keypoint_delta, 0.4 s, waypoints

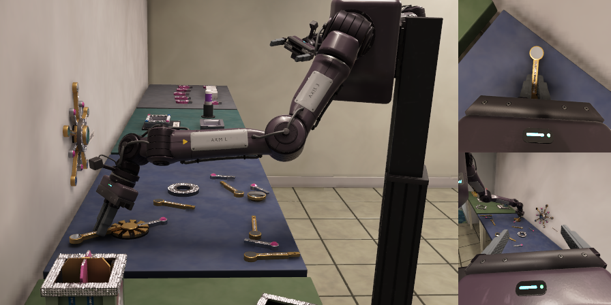R 208 141 1905, -65 7 -75, -71 -39 58, 110. L -292 515 1144, -38 88 -28, -60 0 80, 10. Base. Camera 539, 1 27 96, 100 -3 0

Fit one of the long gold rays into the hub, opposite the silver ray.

R500500500501500500501500500 L500509499506499493494499509 B500500500
